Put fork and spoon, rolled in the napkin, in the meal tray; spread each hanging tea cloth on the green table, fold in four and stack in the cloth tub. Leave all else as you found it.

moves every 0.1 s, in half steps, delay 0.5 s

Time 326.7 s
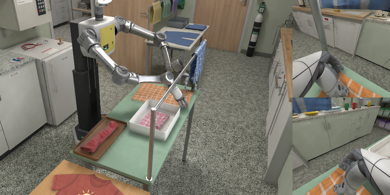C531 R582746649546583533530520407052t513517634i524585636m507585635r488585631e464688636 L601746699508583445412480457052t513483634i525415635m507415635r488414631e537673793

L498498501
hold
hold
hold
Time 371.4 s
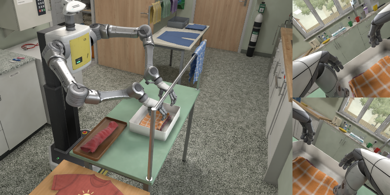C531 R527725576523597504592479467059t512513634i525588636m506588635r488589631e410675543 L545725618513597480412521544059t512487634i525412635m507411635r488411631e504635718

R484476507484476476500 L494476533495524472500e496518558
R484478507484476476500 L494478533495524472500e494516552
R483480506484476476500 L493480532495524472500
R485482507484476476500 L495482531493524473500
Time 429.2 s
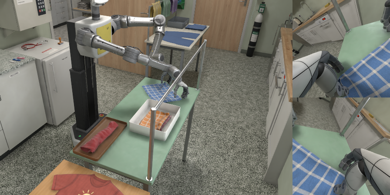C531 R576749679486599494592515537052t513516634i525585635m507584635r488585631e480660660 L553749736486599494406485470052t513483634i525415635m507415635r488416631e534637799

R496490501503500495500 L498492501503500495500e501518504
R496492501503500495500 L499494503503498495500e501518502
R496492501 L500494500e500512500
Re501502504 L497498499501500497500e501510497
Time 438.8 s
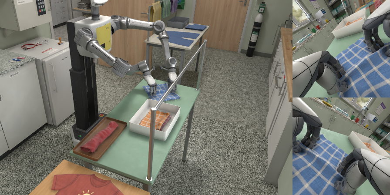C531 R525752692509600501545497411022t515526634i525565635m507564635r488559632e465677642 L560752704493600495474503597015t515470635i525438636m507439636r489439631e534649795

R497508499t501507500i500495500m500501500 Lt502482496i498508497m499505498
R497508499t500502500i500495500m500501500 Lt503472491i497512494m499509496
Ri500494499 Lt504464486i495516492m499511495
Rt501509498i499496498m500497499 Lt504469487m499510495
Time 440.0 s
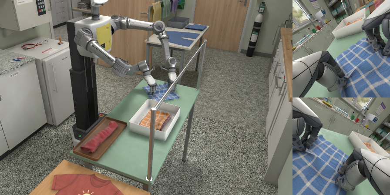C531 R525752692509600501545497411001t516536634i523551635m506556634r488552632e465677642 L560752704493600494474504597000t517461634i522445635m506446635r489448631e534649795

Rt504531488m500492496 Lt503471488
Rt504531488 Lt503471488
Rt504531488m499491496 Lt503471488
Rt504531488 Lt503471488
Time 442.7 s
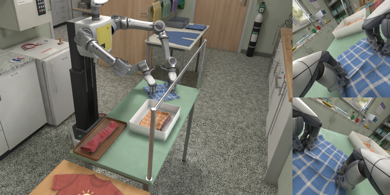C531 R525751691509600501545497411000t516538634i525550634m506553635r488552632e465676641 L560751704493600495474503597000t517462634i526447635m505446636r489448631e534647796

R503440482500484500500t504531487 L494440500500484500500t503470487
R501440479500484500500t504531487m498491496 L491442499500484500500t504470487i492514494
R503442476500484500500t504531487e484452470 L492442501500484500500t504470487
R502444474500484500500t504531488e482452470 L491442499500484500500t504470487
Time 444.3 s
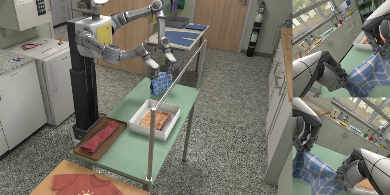C531 R527708676508600504579497439000t517540635i526551635m506552636r488552632e448642618 L553708702496600491435504576000t517461634i527447635m509446636r489448631e526604797

R489466485499478498500t504530487 L461468498503478501500t504469487e485476480
R487472487500482500500t504530487 L464474499502482499500t504469487m496512494e484476478
R491478490500486500500t504530487 L473478500500486500500t504469487
R492486496500490500500t504530487 L480486502500490500500t504469487
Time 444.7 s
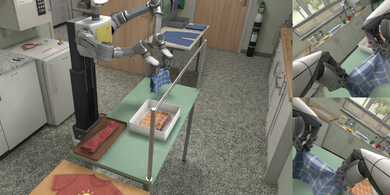C531 R525699671507600506589497454000t517540635i526552635m506551635r488552632e439635613 L546699702498600491423504563000t517461634i527447635m509445636r489448631e523598796

Rt504530487 Lt504469487
R499496503t504530487 Lt504469487
Rt504530487 Lt504469487
Rt504530487 Lt504469487
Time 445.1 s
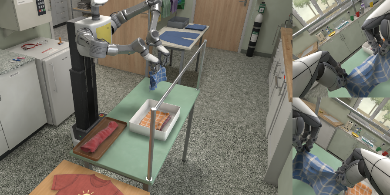C531 R523693667506600507594496467000t517540635i526552635m507552635r488552632e432631610 L539693701499600491414504551000t517461634i527447635m508445637r489448631e520593793

Rt504530487 Lt504469487
Rt504530487 Lt504469487
Rt504530487 Lt504469487
Rt504530487 L497498505t504469487
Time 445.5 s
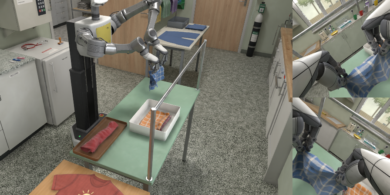C531 R523692667506600507595496470000t517540635i526552635m507552635r488552632e431630609 L538692701499600491413504548000t517461634i527447635m506446636r489448631e520592792

Rt504530487 Lt504469487
Rt504530487 Lt504469487
Rt504530487 Lt504469487
Rt504530487 Lt504469487
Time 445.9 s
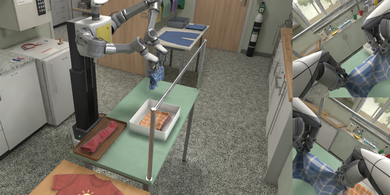C531 R523692667506600507595496470000t517540635i526552635m507552635r488552632e431630609 L538692701499600491413504548000t517461635i527447636m506446636r489448631e520592792

Rt504530487 Lt504469487
Rt504530487 Lt504469487
Rt504530487 Lt504469487
Rt504530487 Lt504469487 B500494500
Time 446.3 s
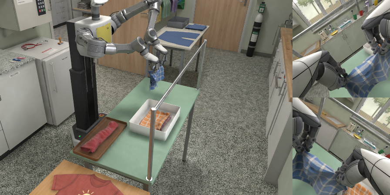C531 R523692667506600507595496470000t517540635i526552635m507552635r488552632e431630609 L538692701499600491413504548000t517461635i527446636m506446637r489448631e520592792

Rt504530487 Lt504469487 B500485500
R496500499t504530487 L497498499t504469487 B500473500
Rt504530487 Lt504469487 B500463500
Rt504530487 Lt504469487 B500453500
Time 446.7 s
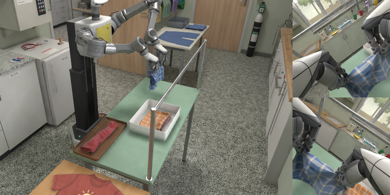C531 R523692667506600507595496470000t517540635i526552635m507552635r488552632e431630609 L538692701499600491413504548000t517460635i527446636m506446637r489448631e520592792

Rt504530487 Lt504469487 B500445500
Rt504530487 Lt504469487 B500439500
Rt504530487 Lt504469487 B500435501
Rt504530487 Lt504469487 B500433501
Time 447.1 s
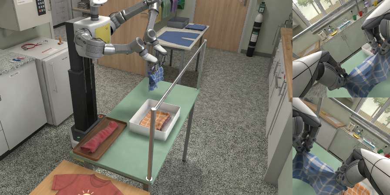C531 R519692659506600507595496470000t517540635i526552635m507552635r488552632e427630600 L534692693499600491413504548000t517460635i527446636m506445637r489448631e516592784

Rt504530487 Lt504469487 B500432500
Rt504530487 Lt504469487 B500433499
Rt504530487 Lt504469487 B500437500
Rt504530487 Lt504469487 B500443500
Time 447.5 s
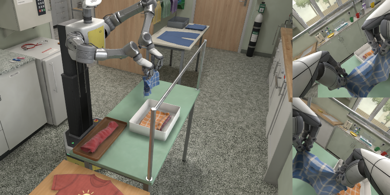C531 R509692636506600507595496470000t517540635i526552635m507552635r488552632e417630578 L524692670499600491413504548000t517460635i527446636m506445637r489448631e506592762

Rt504530487 Lt504469487 B500451500
Rt504530487 Lt504469487 B500460500
Rt504530487 Lt504469487 B500470500
Rt504530487 Lt504469487 B500480500
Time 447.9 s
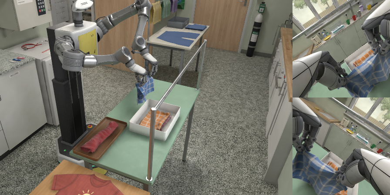C531 R498692610506600507595496470000t517540635i526552635m507552635r488552632e407630553 L513692645499600491413504548000t517460635i527446636m506445637r489448631e495592736

Rt504530487 Lt504469487
Rt504530487 Lt504469487
Rt504530487 Lt504469487i493518492
Rt504530487 Lt504469487
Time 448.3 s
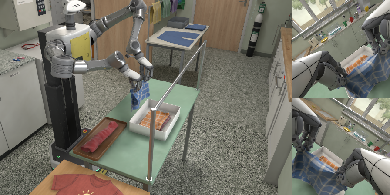C531 R492692595506600507595496470000t517540635i526552635m507552635r488552632e400630537 L507692629499600491413504548000t517460635i527446636m506445637r489448631e489592721

Rt504530487 Lt504470487
Rt504530487 Lt504470487
Rt504530487 Lt504469487
Rt504530487 Lt504469487
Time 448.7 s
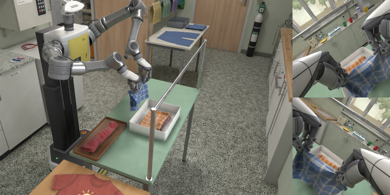C531 R491692593506600507595496470000t517540635i526552635m507552635r488552632e399630535 L506692628499600491413504548000t517460635i527446636m506445637r489448631e488592719

Rt504530487 Lt504469487
Rt504530487 Lt504469487
Rt504530487 Lt504469486
Rt504530487 Lt504470486
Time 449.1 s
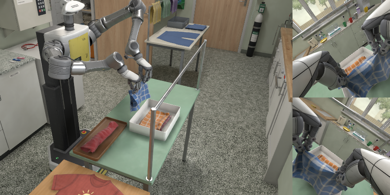C531 R491692593506600507595496470000t517540635i526552635m507552635r488552632e399630535 L506692627499600491413504548000t517460635i525446636m506446636r489448631e488592718

Rt504530487 Lt504470486
R495500504t504530487 L495500504t504470487
R489502506t504530487 L489502506t504469487
R481506506t504530487 L479508507t504469487
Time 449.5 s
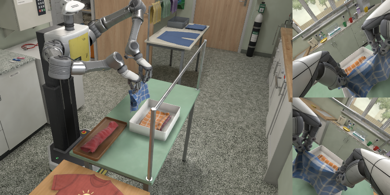C531 R491692593506600507595496470000t517540635i526552635m507552635r488552632e399630535 L506692627499600491413504548000t517460635i525446636m506446637r489448631e488592718

R473512507t504530487 L471514509t504469486
R465520507t504530487 L466520511t504469486
R461528510t504530487 L464526512t504469486
R464534512t504530487 L464534512t504469486
R470540510t504530487 L468542512t504469486e515532487
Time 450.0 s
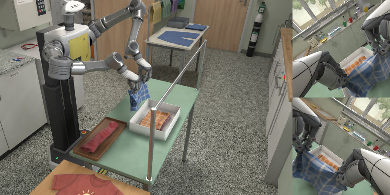C531 R490693593506600507595496470000t517540635i526552635m507552635r488552632e398631535 L505692628499600491413504548000t517460635i525446636m506446636r489448631e488592718

R476544510t504530487 L476544510t504469486e517538486
R482548508t504530487 L482548508t504469486e516538484
R485550507t504530487 L488550508t504469487
R491550505t504530487 L492550507t504469487
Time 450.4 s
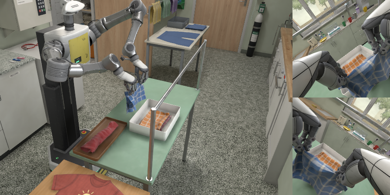C531 R483697595506600507595496470000t517540635i526552635m507552635r488552632e395635533 L498697629499600491413504548000t517460635i525446636m506446636r489448631e490597718

R504544501t504530487e510524505 L504546501t504469486
R521536493501500502500t504530487e517516507 L521536493499500503500t504469486
R536524486t504530487 L536524488t504469486
R543516482501500502500t504530487 L543516484501500502500t504469486
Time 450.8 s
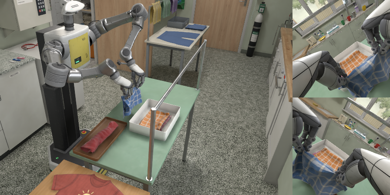C531 R479707596506600507595496470000t517540635i526552635m507552635r488552632e395642532 L493707631499600491413504548000t517460635i525446636m506446636r489448631e493604715

R544512481t504530487 L545512483t504469486e499510490
R546508481t504530487 L547508483t504469486e499508490
R546506481500500500500t504530487 L547506483t504469486e501512491
R547504483t504530487 L547506483500500500500t504469486e503514489
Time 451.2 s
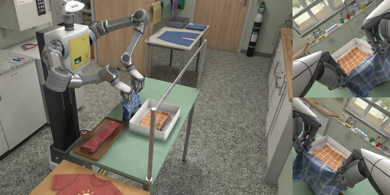C531 R481716595505600507595497470000t517540635i526552635m507552635r488552632e397646533 L496716630498600491412503548000t517460635i525446636m506446636r489448631e496611713

R547508483500500500500t504530487 L547510483501500502500t504469486e502516487
R546510481500500500500t504530487 L547510483t504469486e501516485
R544512481t504530487 L547514483t504469486e503522484
R543516482t504530487 L545516483t504469486e503524482
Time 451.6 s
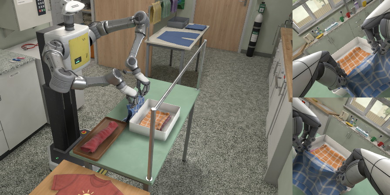C531 R490719591504600508595498470000t517540635i526552635m507552635r488552632e401648535 L505719626498600492413502548000t517460635i525446636m506446636r489448631e496613711

R541520484t504530487 L541520484t504469486e503528484
R541524483t504530487 L541522484t504469486e504536480
R541524483t504530487 L541524484t504469486e503538478
R541526483t504530487 L539526485t504469486e505544482
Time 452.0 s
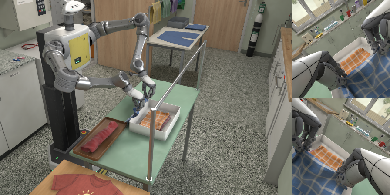C531 R500721587503600508595499470000t517540635i526552635m507552635r488552632e406649538 L515721622496600492413500549000t517460635i525446636m506446636r489448631e496616708

R539526485t504530487 L539528485t504469486e507554489
R539526485t504530487 L539528485t504469486e505552490
R539526485t504530487 L537528486t504469486
R537526484t504530487 L537526486t504469486
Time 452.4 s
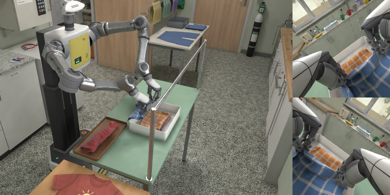C531 R509726583503600508595499470000t517540635i526552635m507552635r488552632e411652541 L524726618496600493413500549000t517460635i525446636m506446636r489448631e497622704

R537528484t504530487 L537528486t504469486
R537530484t504530487 L537528486t504469486
R534526487t504530487 L534526487t504469486e497552484
R530524488t504530487e528514527 L530524490t504469486e498552486
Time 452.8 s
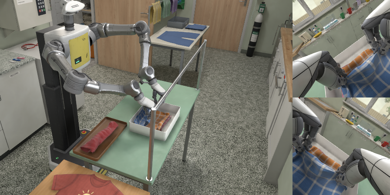C531 R518732580503600508595499470000t517540635i526552635m507552635r488552632e416656544 L532732614496600493413500549000t517460635i525446636m506446636r489448631e498630702

R523518493t504530487 L523520493t504469486
R517510494t504530487 L515512495t504469486
R506506498t504530487 L508506499t504469486
Rt504530487 Lt504469486
